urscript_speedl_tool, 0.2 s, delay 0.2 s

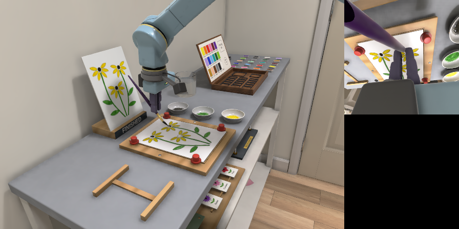R -62 285 637, -6 100 5, 51 -1 86, 7. Camera 355, -2 44 90, 100 5 0

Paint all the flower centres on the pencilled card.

speedl(in_tool([-0.029, 0.031, -0.002, 0.00, 0.00, 0.00]), a=5)
rq_move(255)
